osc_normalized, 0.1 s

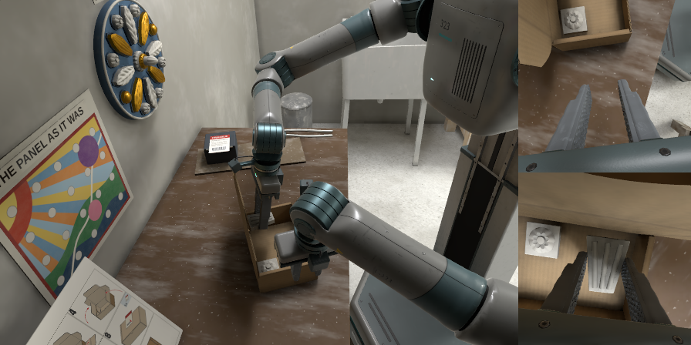R 601 -60 98, 17 0 -99, -2 -100 0, 46. L 562 212 185, -1 -31 -95, -100 2 0, 36. Base. Camera 709 668 820, -13 -78 -61, -97 24 -10

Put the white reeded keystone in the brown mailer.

[0.001, -0.005, -0.107, 0.000, 0.000, 0.000, 0.41, 0.000, 0.000, 0.000, 0.000, 0.000, 0.000, 0.44, 0.000, 0.000, 0.000]
